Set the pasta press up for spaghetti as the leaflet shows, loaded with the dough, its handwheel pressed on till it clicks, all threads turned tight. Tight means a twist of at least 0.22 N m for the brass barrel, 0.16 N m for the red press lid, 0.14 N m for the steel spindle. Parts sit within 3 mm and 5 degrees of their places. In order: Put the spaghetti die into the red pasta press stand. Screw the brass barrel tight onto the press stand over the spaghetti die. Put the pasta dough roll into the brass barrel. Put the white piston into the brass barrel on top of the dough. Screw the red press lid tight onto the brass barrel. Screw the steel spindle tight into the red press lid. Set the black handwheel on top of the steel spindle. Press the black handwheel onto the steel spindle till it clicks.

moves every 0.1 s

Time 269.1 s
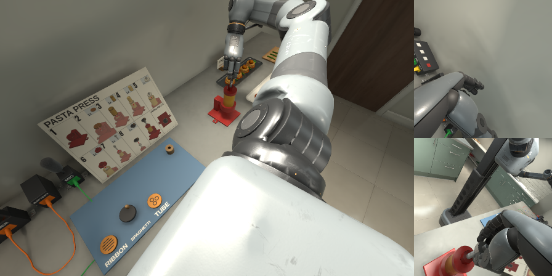C555 R528605403500600500478500402020t517528624i525563625m506566624r487540564e553542349 L373547232507497600593464493096t517513622i529394623m506393625r482393621e446591131 E444555

R500499499500511500500t501510497i500495498m500495498r500500497
R500500499500523500500r500500497
R499500499500538500500i500494498m500494498r500500497
R499500499500548500500t501510498r500500497
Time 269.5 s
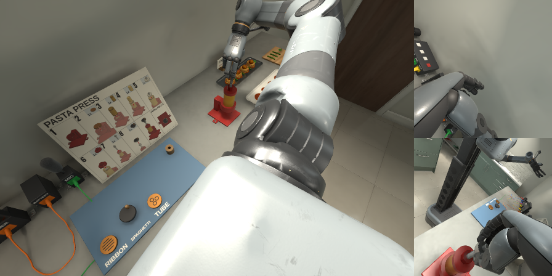C555 R528605403501600500446500416019t517528623i525563624m506565624r487540560e558538346 L373547232507497600593464493096t517513622i529394623m506393625r482393621e446591131 E444555

R499499499500552501500t501512497m500494498
R499499500500552501500t501513497i499493499m500493498r500501498
R499500500500552500500t501515496i499492498m500492497e508454474
R499500501500551500500r500501499
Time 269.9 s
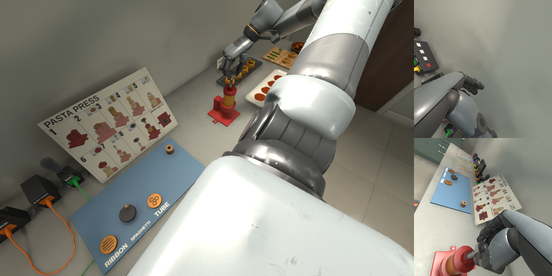C555 R528606403501600499402501479019t516528623i525562625m506565624r487541557e564519336 L373547232507497600593464493096t517513622i529394623m506393625r482393621e446592132 E444555

R499500501500551501500r500501499
R500500502501551500500r500501499
R500500502501551500500
R500500502500552500500
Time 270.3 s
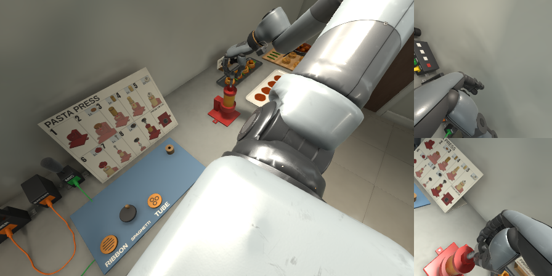C555 R527606403500600499416500554018t516528623i525562624m506565624r486542556e565506324 L373547232507497600593464493096t517513622i529394623m506393625r482393621e446592132 E444555

R500500502500551500500
R500500502500551499500
R501500502500551499500
R501500502500551499500e494498503
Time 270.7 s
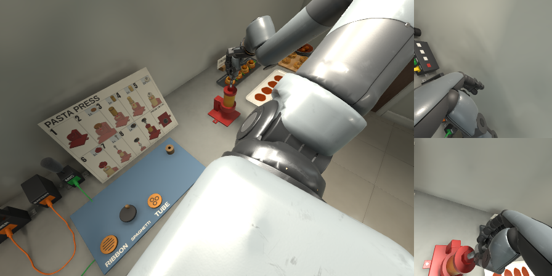C555 R527606403499600499478500598018t516528623i525562624m506565624r486542556e566501318 L373547232507497600593464493096t517513622i529394623m506393625r482393621e446592132 E444555

R502500502500551499500
R502501501500551499500
R502501501500551500500
R503501501499551500500
